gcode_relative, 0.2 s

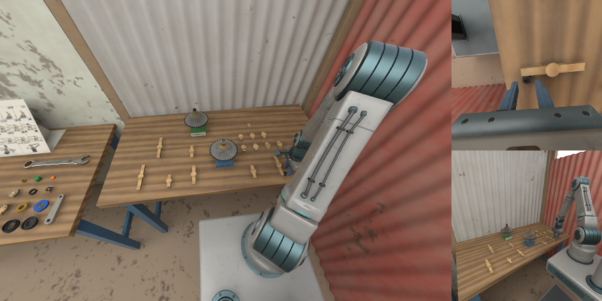R 371 -208 40, 1 0 -100, 100 0 1, 31. Base. Head -7 52. Camera -2 141 732, 61 -7 -79, -12 -99 0

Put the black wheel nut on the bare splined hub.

G91 G1 X0.2 Y-0.1 Z-14.1 A-0.2 B0.0 C0.3 S30.7
